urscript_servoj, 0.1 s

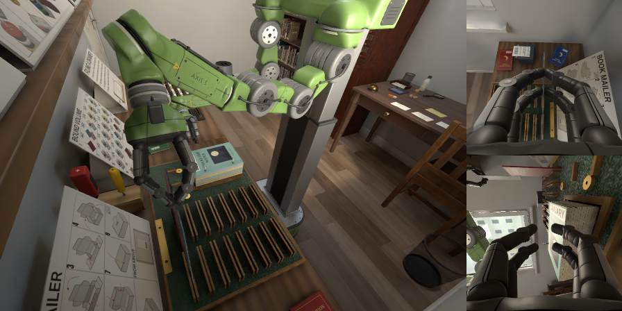R joints 10 -12 60 37 121 -122 124, 491 -18 134, 0 99 -17, 2 -17 -99, 20, tips 19 -18 146, 18 18 146, -18 21 146, -18 -18 146. L joints 12 55 41 30 84 139 -86, 645 484 410, 1 67 -74, 100 -1 0, 0, tips 18 7 146, 18 -6 146, -18 -8 146, -18 6 146. Torso joints 727. Base. Camera 655 717 695, -33 -67 -66, -91 40 5
servoj([0.1661, -0.2102, 1.0443, 0.6431, 2.1206, -2.1302, 2.1646]) # right
rq_move(214) # right
set_thumb([0.019, -0.018, 0.146]) # right
set_index([0.018, 0.018, 0.146]) # right
set_middle([-0.018, 0.021, 0.146]) # right
set_ring([-0.018, -0.018, 0.146]) # right
servoj([0.2081, 0.9685, 0.7074, 0.5156, 1.4604, 2.4175, -1.4979]) # left
rq_move(255) # left
set_thumb([0.018, 0.007, 0.146]) # left
set_index([0.018, -0.006, 0.146]) # left
set_middle([-0.018, -0.008, 0.146]) # left
set_ring([-0.018, 0.006, 0.146]) # left
set_torso([0.727])
set_base([0.000, 0.000, 0.0000])

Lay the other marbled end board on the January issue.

servoj([0.1699, -0.2166, 1.0518, 0.6772, 2.2143, -2.1401, 2.0680]) # right
rq_move(213) # right
set_thumb([0.019, -0.017, 0.146]) # right
set_middle([-0.018, 0.019, 0.146]) # right
set_ring([-0.018, -0.019, 0.146]) # right
servoj([0.2098, 1.0384, 0.7589, 0.4388, 1.4050, 2.4785, -1.5762]) # left
set_thumb([0.018, 0.004, 0.144]) # left
set_index([0.018, -0.003, 0.144]) # left
set_middle([-0.018, -0.003, 0.145]) # left
set_ring([-0.018, 0.001, 0.144]) # left
set_base([0.000, 0.000, -0.0001])
